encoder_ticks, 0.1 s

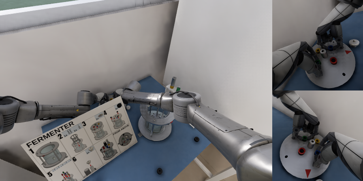R joints 60 11 -80 52 63 -28 26, 725 83 770, -12 16 -98, 80 60 0, 6, tips 17 34 122, 19 66 123, 7 47 69, -11 45 61. L joints 58 42 -99 77 23 -21 90, 708 162 771, -4 -19 -98, -97 22 0, 6, tips 17 -35 122, 19 -67 123, 7 -47 70, -11 -45 62. Torso joints 806. Base. Head -4 46. Camera 138 -4 1505, 69 -5 -72, -7 -100 0
2728,2171,1134,2635,2764,1726,2344,6,17,34,122,19,66,123,7,47,69,-11,45,61,2711,2528,917,2922,2309,1811,3078,6,17,-35,122,19,-67,123,7,-47,70,-11,-45,62,806,0,0,2048,2001,2570

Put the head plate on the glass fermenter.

2728,2185,1138,2665,2740,1714,2370,0,20,61,111,24,42,109,7,48,68,-11,46,60,2718,2539,917,2943,2310,1800,3080,0,20,-62,110,23,-43,109,7,-47,69,-11,-46,61,806,0,0,2048,2000,2570
